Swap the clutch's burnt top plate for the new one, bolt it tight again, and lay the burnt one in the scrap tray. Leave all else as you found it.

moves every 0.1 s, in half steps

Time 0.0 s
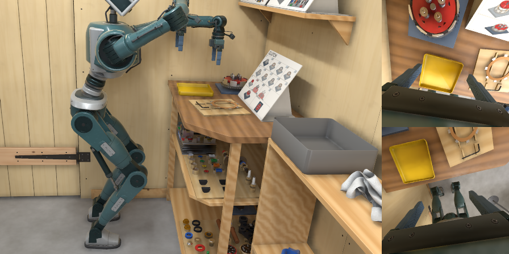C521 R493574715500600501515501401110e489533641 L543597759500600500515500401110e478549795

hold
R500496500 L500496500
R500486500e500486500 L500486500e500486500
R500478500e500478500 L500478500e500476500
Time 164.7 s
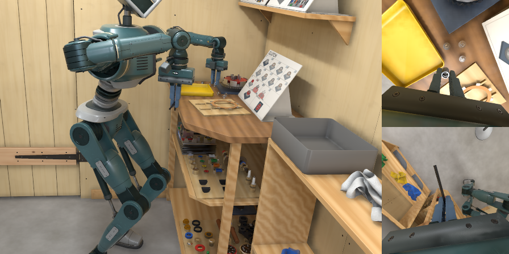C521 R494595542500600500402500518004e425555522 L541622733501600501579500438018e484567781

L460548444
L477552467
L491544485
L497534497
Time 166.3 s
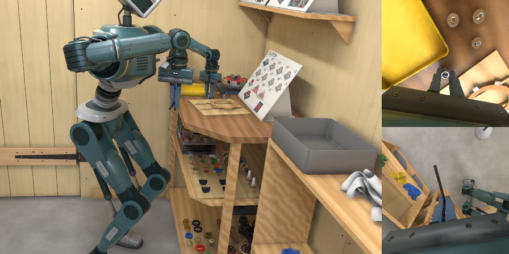C521 R494595542500600500402500518004e424555522 L535636725500600500579500438022e486569780

L500498500
L500492500
L500482500
L501470503500498500500
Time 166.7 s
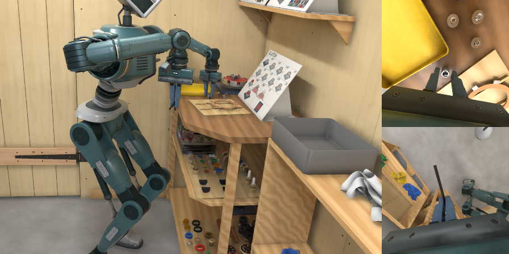C521 R494595542500600500402500518004e424555522 L535634725500600500579500438028e486569780

L508456512500492500500
L515448526500482500500
L532452554500460500500
L547462580500440500500e484496506
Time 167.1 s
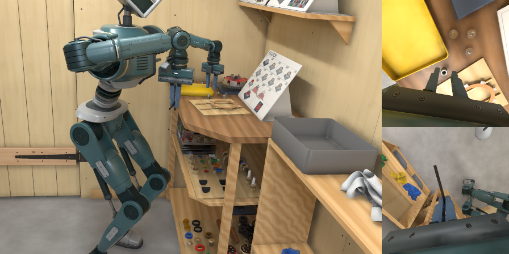C521 R494595542500600500402500518004e425555522 L539624731500600500587499451028e483567781

L557466597499430502500e491500505
L559466603499426502500e497502503
L560464605500422500500
L562466606503422499500
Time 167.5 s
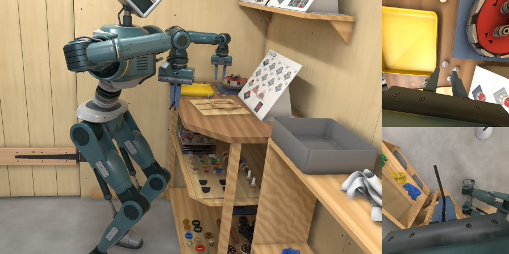C521 R494595542500600500402500518004e425555522 L551617752500600499600500504028e482567782

L562466606503422499500
L563466604502424501500
L559466598502428501500
L554472590503434499500
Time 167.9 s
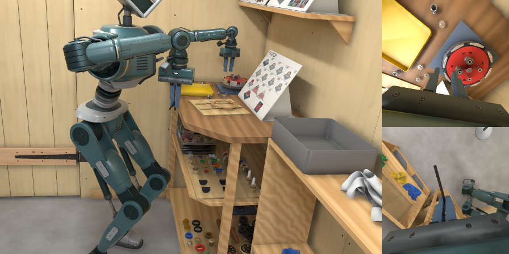C521 R494595542500600500402500518004e424555522 L564609775500600499583501556028e491569778

L544488572503446499500
L534506553503460499500
L518522529503478499500
L506526511
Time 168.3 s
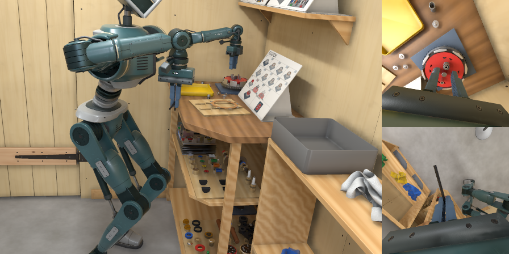C521 R494595542500600500402500518004e424555522 L571609786500600499562501579028e499571774

L501518503
hold
hold
hold
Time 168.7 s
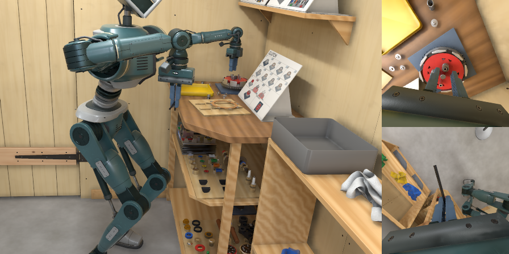C521 R494595542500600500402500518004e425555522 L571612787501600500562500579028e498571775

L501510498
L501520498
L500526500
L500526500
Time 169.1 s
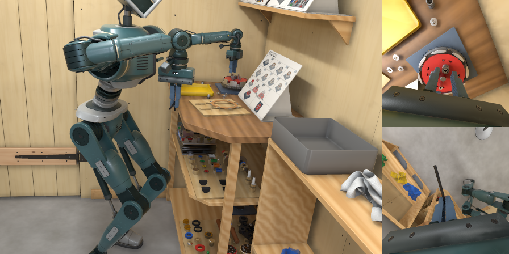C521 R494595542500600500402500518004e425555522 L571615786500600500562500579028e498572775

L500524500
L500520500
L500512500
hold
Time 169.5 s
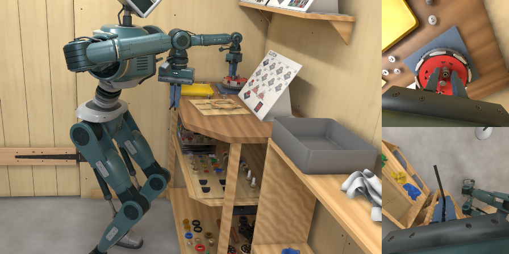C521 R494595542500600500402500518004e425555522 L571619786501600500562500579028e497572775

hold
hold
L500500500500500500472
hold
hold
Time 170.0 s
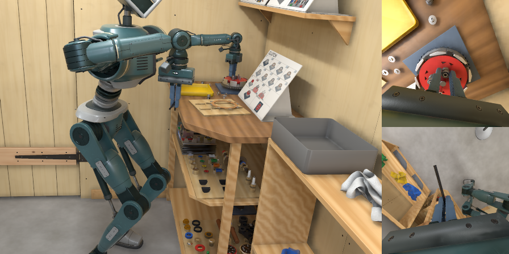C521 R494595542500600500402500518004e425555522 L571619786501600500562500579019e497572775

hold
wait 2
L500492500
L500478500
L500460500
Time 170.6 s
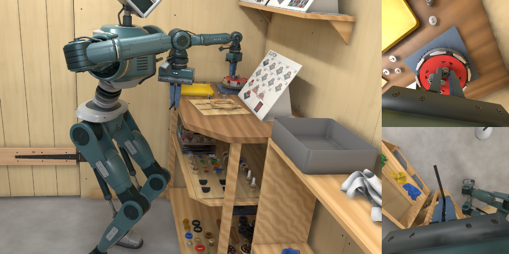C521 R494595542500600500402500518004e425555522 L571617786501600500562500579018e497572775

L499442497
L490442476
L478460443
L466490414
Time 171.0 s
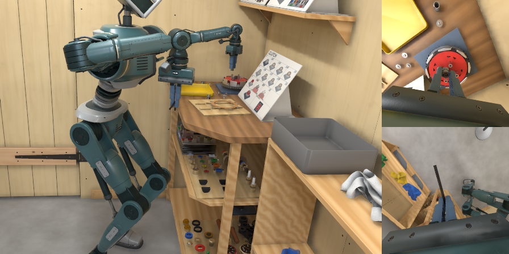C521 R494595542500600500402500518004e425555522 L569607781501600500562499579018e496570776

L459522396499500502500
L456540388
L454546388
L454544388
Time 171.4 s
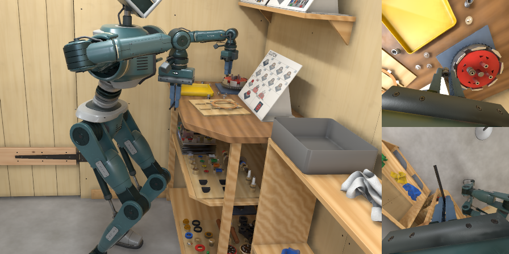C521 R494595542500600500402500518004e425555522 L560613758501600501562499579018e489569779

L454546386
L456544388
L460542394499500502500
L466546414
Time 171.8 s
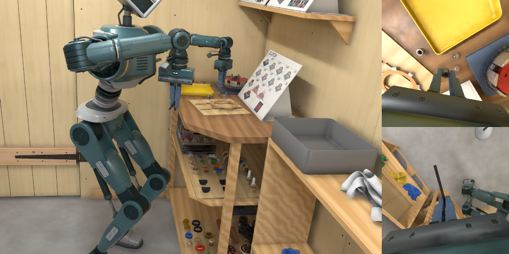C521 R494595542500600500402500518004e425555522 L551622735500600501562499579018e490570779

L478554443
L488552471
L496542490
L499532497
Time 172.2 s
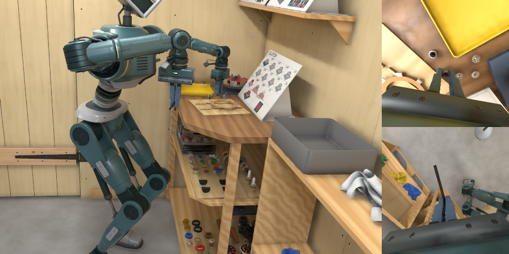C521 R494595542500600500402500518004e425555522 L548632727500600500562500579018e493573777

L500526500
L500516500
L500508500
L500502500
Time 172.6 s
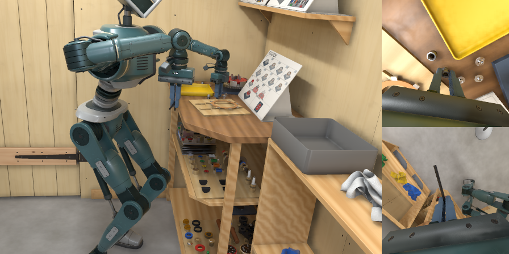C521 R494595542500600500402500518004e425555522 L548636727500600500562500579018e493574777

hold
hold
L500500500500500500510
L500498500
hold
